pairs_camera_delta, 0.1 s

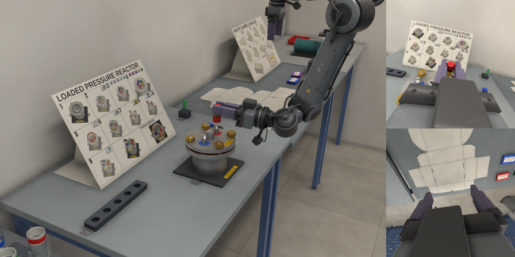R 348 -401 1803, -1 90 43, 46 -38 80, 94. L 76 -63 1289, -92 -23 33, 40 -39 83, 20. Base. Camera 1510, 1 -90 -43

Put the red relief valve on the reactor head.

R: position x=+0 y=+0 z=+0 | L: position x=+0 y=+4 z=+3 rotation rx=-0.5 ry=+0.0 rz=+0.0 grip=-20 | base forward=+0 left=+0 turn_left=+0.0
